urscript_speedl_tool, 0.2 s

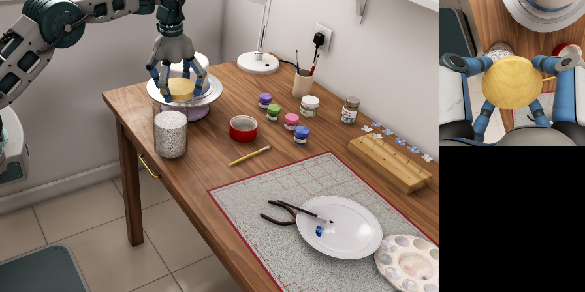R -83 635 1102, 8 100 3, 93 -6 -36, 91, tips 0 -53 157, 55 0 157, 0 57 158, -55 0 157. Camera 851, 3 60 80, 100 -5 0

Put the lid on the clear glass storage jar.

speedl(in_tool([-0.055, -0.051, 0.053, 0.00, 0.00, 0.00]), a=5)
rq_move(133)
set_thumb([0.000, 0.000, 0.000])
set_index([0.000, 0.000, 0.000])
set_middle([0.000, 0.000, 0.000])
set_ring([0.000, 0.000, 0.000])
